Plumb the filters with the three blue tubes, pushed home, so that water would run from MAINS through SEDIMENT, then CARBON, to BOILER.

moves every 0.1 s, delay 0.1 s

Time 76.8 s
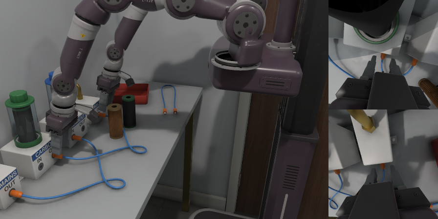C526 R442627523476597497527510596040e500517530 L421628451481598504523500597040e471514449

R522472516501476499500 L527481515499464496500
R524476517501472499500 L532487517499463496500
R528482517501467499500 L539494520497467498500
R530486516501464500500 L545499521495473498500
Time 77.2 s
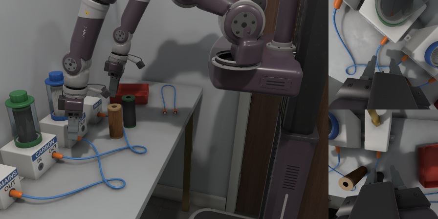C526 R451615529479597491495508600040e504503535 L432620457485599495475501597040e476503456

R533492514501462500500 L548504522494479499500
R535497512501461500500 L550509522494484499500e511501532
R537502510501462501500 L550513522493488499500
R538505509501462501500e504496511 L549514522493489500500
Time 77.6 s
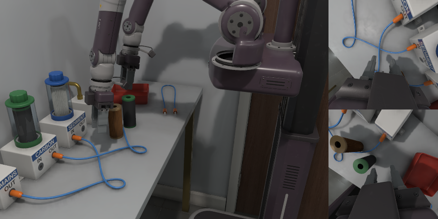C526 R464612534485597483445506583040e508496542 L451621465490598483446509584040e481500468

R540509508502462501500e502497510 L548515522494489500500
R540511508502461501500 L547515523496487500500
R539513509501462502500 L543513523499483501500
R539514509500462502500 L539511524501479503500
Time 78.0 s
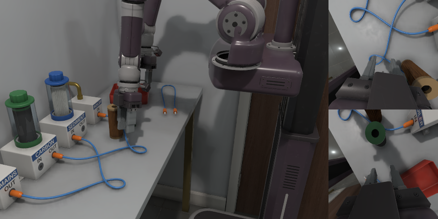C526 R480615538494598479409503542040e510495546 L470628475493596472433516573040e489505483

R538516509500464502500 L532507525505473505500
R534517508500467501500 L526502525507468506500
R527520506501474501500 L521500522507468507500
R519522504501482501500 L517501519506472506500
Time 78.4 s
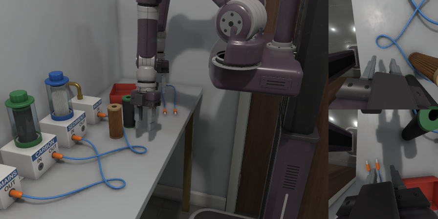C526 R495622542503598479400501491040e512499550 L484631485496597474411508544040e497507491

R512521502500490500500 L515502514504479504500
R506517501500495500500 L512502510502485502500
R502510500 L508502505501492501500
Re498503500 Le505502497
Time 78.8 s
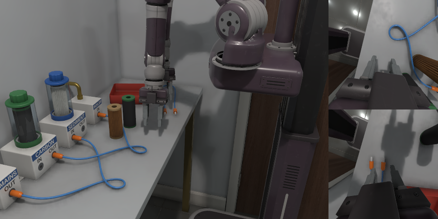C526 R500631543506598480404500473040e511507551 L491632491497598478401500514040e502507494

hold
hold
hold
hold
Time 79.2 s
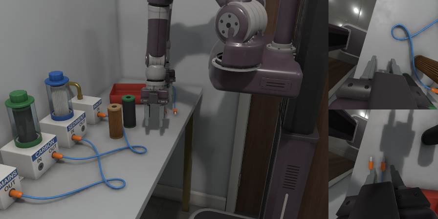C526 R500632543506598480404500472040e511508551 L491632492497598479401499512040e504508494

R501499500
L500499499
L499499499
hold
hold
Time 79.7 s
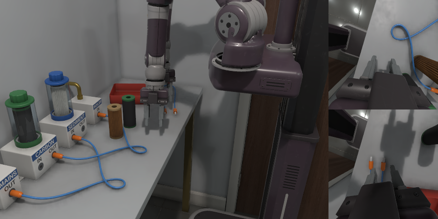C526 R500632543506598480404500473040e511508551 L491632492497598479401500512040e504508493

hold
R500505500500503500504
R499512501500507500500
R498520502500509500500
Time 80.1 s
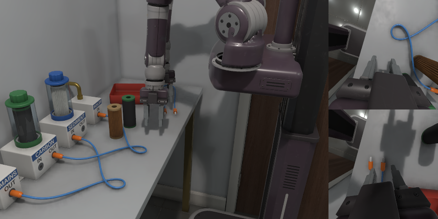C526 R500633543505598480403500475044e511508552 L491632492497598479401500512040e503508493

R498524502500509501500
R500522500500506501500
R501516499
R500508499
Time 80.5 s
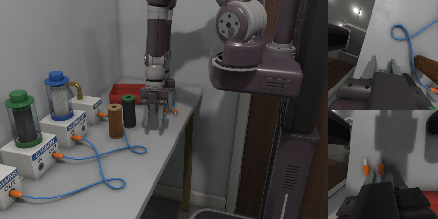C526 R499643544503598479401500486044e510518553 L491632492497598479401500512040e503508493

R500503500500500500460
R500503500500500500460
R501503499500500500464 L500500500
R504503499
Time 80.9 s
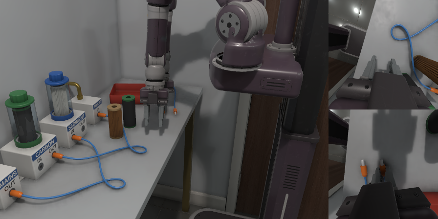C526 R498643544502598479401499486015e510519553 L491632492497598479401500512040e503508493

R504501499 L502499500
R504495499500500499500 L503499501
R501487500 L505498505501501500500
R490478503500501500500 L512497516501504500500
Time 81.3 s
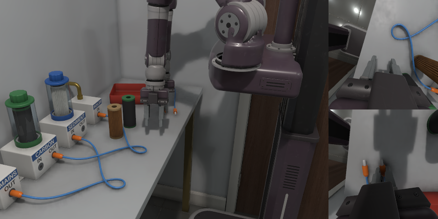C526 R499642544503598479401500486015e511519553 L491632492497598479401500512040e504508494

R482476505500502499500 L519496528501506501500e522499515
R474480508499504499500 L523496539502506501500
R469485509499505499500 L524496545502506501500
R469488508500506500500 L523499548501505500500
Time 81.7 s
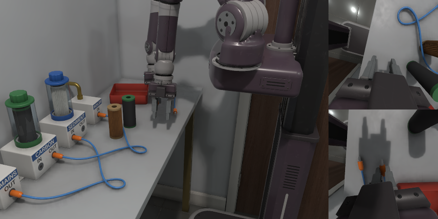C526 R490634547503598478400501490015e508511554 L499631505494598481402498520040e512507499

R474489506500507500500 L520500549
R479489504500508501500 L518502550500501499500
R483489503501508501500 L517502550
R486489503501507501500 L515502546500500499500
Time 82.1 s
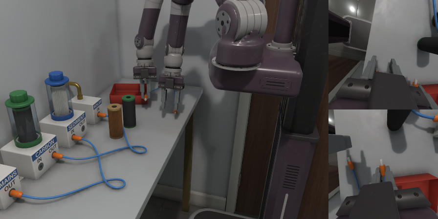C526 R480629549500598478400501500015e506510555 L507631526494598481403498523040e521510510

R489490503501507501500 L513502541499499499500
R493493503500505500500 L510502531
R496495502500503500500 L507501521
R498497500500502500500 L504500510501500499500
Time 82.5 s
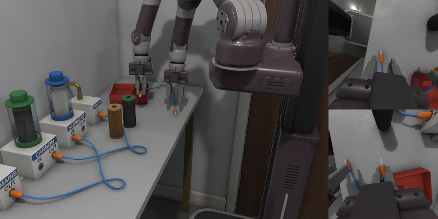C526 R475626551498598479400500509015e506508556 L512632542495598479403499523040e526517518

hold
hold
hold
hold
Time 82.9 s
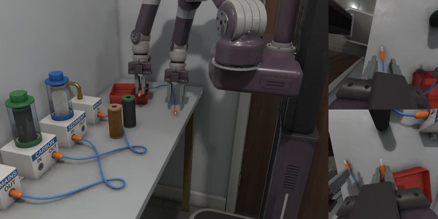C526 R475626551498598479401500510015e506507556 L513632543495598480403500523040e527518518

hold
hold
R500499498 L500499499
hold
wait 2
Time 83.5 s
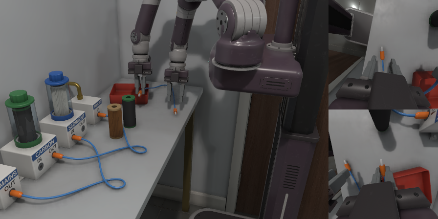C526 R475626551498598479401500510015e506508556 L512632544495598480403500523040e527518518

L501505499500497500496
L502512498500494500500
L502520498500492500500
L502525498500492500500
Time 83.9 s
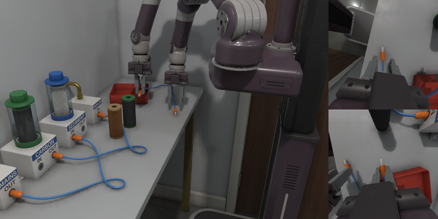C526 R475626551498598479401500510015e506508556 L513636543497598479401500517036e526520519

L502522498
L501514499
L501507499501500501500
L501503499501500501464
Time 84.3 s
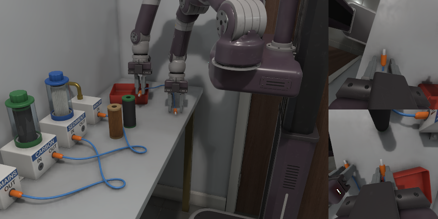C526 R475626551498598479401500510015e506508556 L513644543498598479401500511036e526528520

hold
L500501498500500500500
hold
R500498499 L499500498
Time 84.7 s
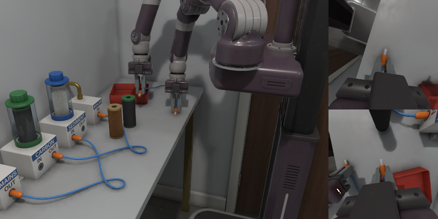C526 R475626551498598479401500510015e506508556 L513644543498598480401500511014e526529520

R501490499 L500492498
R500480499501500500500 L500481498
R499466501501499499500 L500465498500503500500
R498455504501500497500 L499453496499507500500
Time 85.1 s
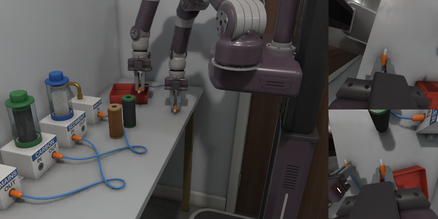C526 R475620551498598479401500510015e508504555 L513639543497598480401500512014e526525519

R497445513501505496500 L496443494499514501500
R499442521502513495500 L493440491500521502500
R503448528502525497500 L491447488500528502500
R508459532503535500500 L490459486499532502500
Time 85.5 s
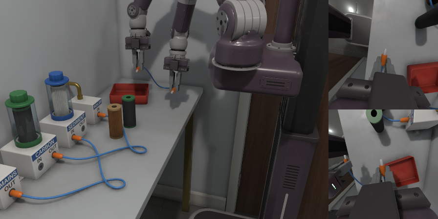C526 R474598558500598481403504523015e515490556 L511616541491598482406498535014e528506514

R513470533503540502500 L489469487499532502500
R517478532504541503500 L488474488500531502500
R519485529505541503500 L487476490501530501500
R522489528505541503500 L486475491501530501500
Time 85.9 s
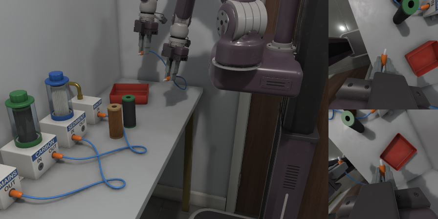C526 R480587572487599489430499572015e526478560 L506604536482598489432495573014e530492506

R524492527507540504500 L486475491501529501500
R527493526508540504500 L486474491501529501500
R526493523509536503500 L486476492501527501500
R525493521510532502500 L487478492500526501500
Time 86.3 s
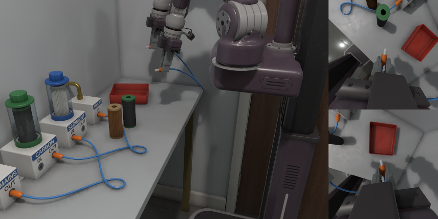C526 R490584583480598507480489597015e535471560 L500593533478598500468493594014e529482497

R524493519512529500500 L488479492500526501500
R526490518515529499500 L487476491501530500500
R528486519519528498500 L486474489501533500500
R528482517521524496500 L485473489501534500500
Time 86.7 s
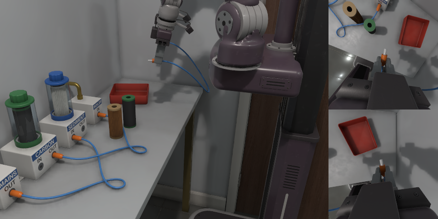C526 R501581591488594532521471593015e542469556 L494584530480597510509491599014e527474488

R525480515520521495500 L486474490500532500500
R519483513515517495500 L489480492500526500500
R514489510509513496500 L493486495500519500500
R508494506504508498500 L497493497500510500500
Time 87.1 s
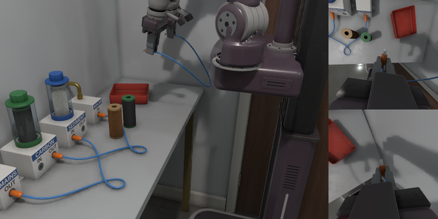C526 R510574597506584554542449575015e546470551 L489575526486597519547490588014e526467479

L499497499
hold
hold
hold
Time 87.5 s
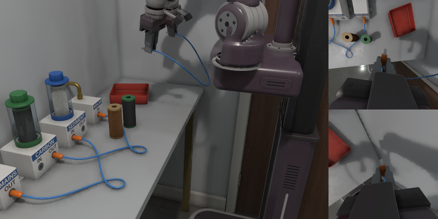C526 R511573598509583555545447572015e545471551 L488573526487597519552490585014e525467478

hold
L501499498
L502499498
hold
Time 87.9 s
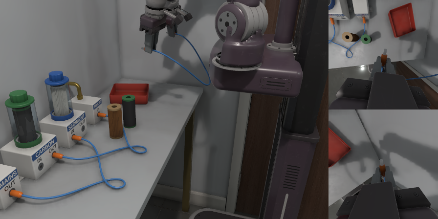C526 R511573598509583555545447572015e545471551 L488573526487597519552490585014e525467478

hold
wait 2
B501503502
B502512507
B503525513
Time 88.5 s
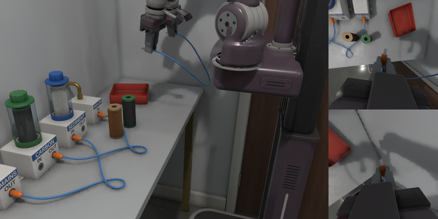C526 R511573598509583555545448572015e545471551 L488573526487597519552490585014e525467477

B504537520
R499497493 B505549527
B505557532
B505563535
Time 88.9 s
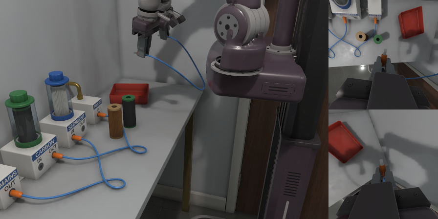C526 R499573581506583555541448575015e536471535 L480573508486597518547490588014e520467461

B506565537
B506565537
B506561534
B505556531
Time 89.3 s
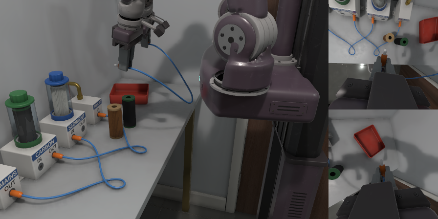C526 R480573547500583556533447578015e522471506 L469573472484597517538490592014e514467431

B505546526
B503535520
B502523513
hold
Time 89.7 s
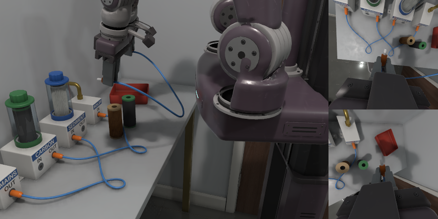C526 R468573519496583556527447580015e513471483 L463573444483597517530489595014e511467407

hold
hold
hold
hold
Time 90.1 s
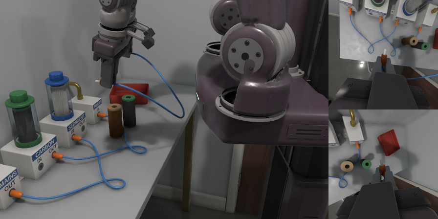C526 R468573518495583555526448581015e512471481 L463573443483597516530490595014e511467405

hold
hold
hold
hold
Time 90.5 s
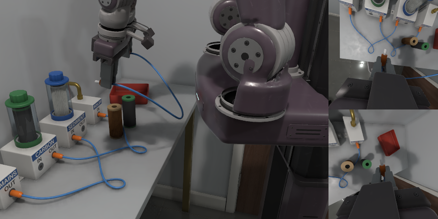C526 R467573517495583556526447581015e512471480 L463573442483597516530490595014e511467405

hold
hold
R497503494 L495503497
R492508489 L488508495500501500500
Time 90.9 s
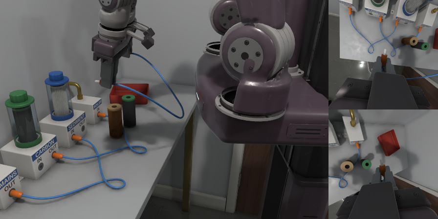C526 R467573517495583555526448581015e512471480 L463573442483597516530490595014e511467405

R485515483500501500500 L480515492500502500500
R479520478 L472520490500503500500
R473525473 L465526488500503500500
R471528469500501500500 L460529486500503501500
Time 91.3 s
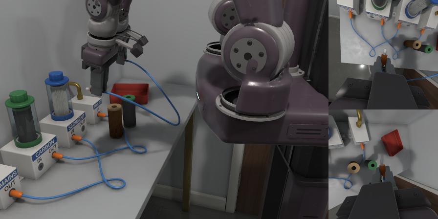C526 R462579511497583556527447580015e504476478 L455579440484597516532490594014e503471406

R470529468 L459530485500504501500
R469530467499501501500 L459530485500504501500
R471532469 L460531486500503501500
R473535471499500501500 L463534488500503501500
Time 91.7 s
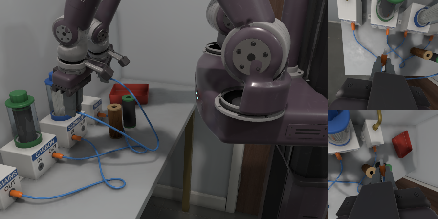C526 R448591499498583556529447580015e491488470 L437592434485597517537489592014e488484406

R477540476 L469540490500503501500
R481543482499501501500 L476544492
R488546489 L484546495500501501500
R494547494 L491547498
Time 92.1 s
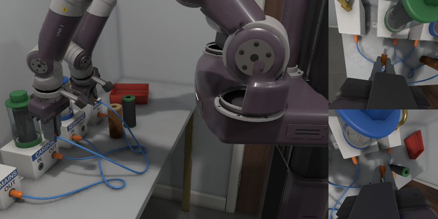C526 R438608489499583556530447580015e480505464 L423609430486597518540489591014e475500405

R498545498500499501500 L497546500
R499542501 L501544501
R500538506500498501500 L502539505500497501500
R501532511499496501500 L501533509500493501500
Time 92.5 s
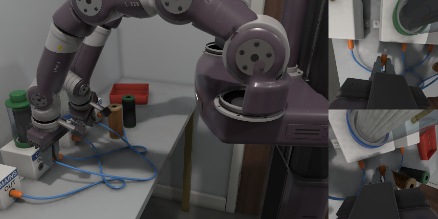C526 R436627487499583556530447579015e475522462 L421628430486597518541489591014e470517406

R502521512499496501500 L501521511500492501500
R502509511500497500500 L501509510500493501500
R501501507500498500500 L501501506500495500500
R499499503 L500499502500498500500
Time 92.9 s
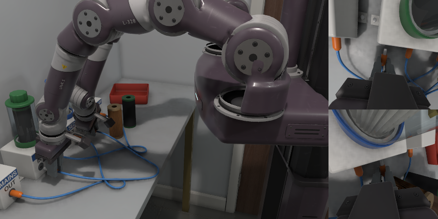C526 R436637492496583555526448581015e474530465 L421638433483597516532490594014e469526410

L499499501
hold
hold
R501499500
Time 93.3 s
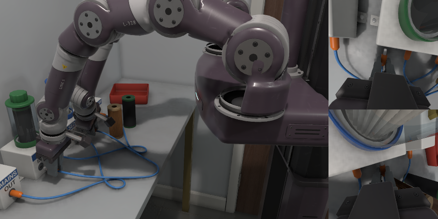C526 R435637492495583555526448581015e474530465 L420638434483597516530490595014e469526410

hold
hold
R501499501 L499498500
R500500502 L498498501500500501500
R499500502 L496498501
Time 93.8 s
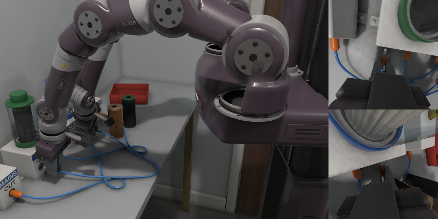C526 R435637493495583555526448581015e474530465 L420638434483597516530490595014e469526410

R497499501 L495499502
R496498501 L494499502
R494499502 L494499502
R494499502 L494498502
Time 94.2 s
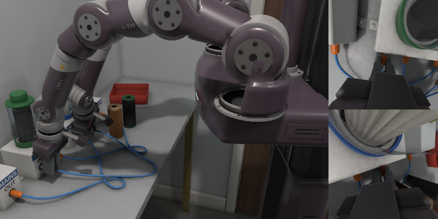C526 R434637493496583555526448581015e474531466 L417638435482597516530490595014e468528410

R492499503500499501500 L494499502
R495500502 L494499501
hold
hold
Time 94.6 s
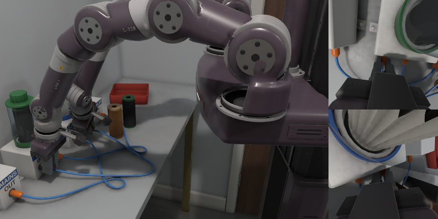C526 R432637494495583555525448581015e473532466 L416638435483597515531490595014e468529410

R494500502 L492499502
R490500503 L489499503
R489500504 L488499503
R486500505 L486499504
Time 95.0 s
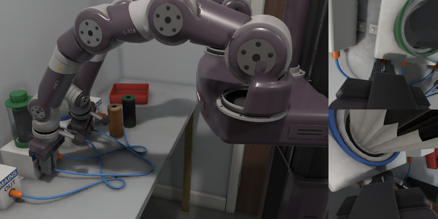C526 R431637494496583555525448581015e473533467 L415638436484597515531490595014e468530410

R483500505 L483499505501499502500
R482500506 L481500505
R483500505 L480500506
R482500506 L480499506
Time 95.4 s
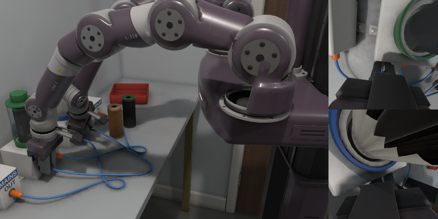C526 R430637494497584555525448581015e472535467 L414638436485598516530489595014e467533410

hold
R482500506
hold
hold
R487500504 L488499503
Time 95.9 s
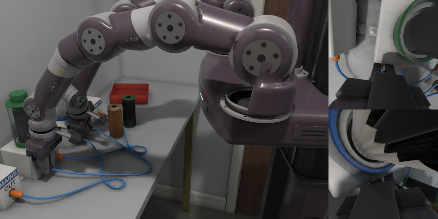C526 R430637495498584555525447581015e472536468 L414638436486598515530489595014e467535410

R492500503 L493500502
R497500502 L497500500
R501500501 L501500499
R502500500 L502499499
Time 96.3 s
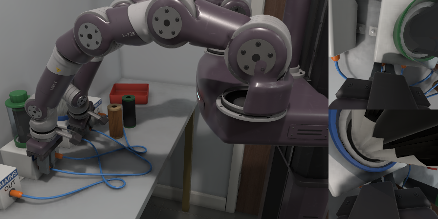C526 R430637495496584555525448581015e472534467 L414638436484597516530489595014e467532410

R503500500 L503499499
hold
L503499499
hold
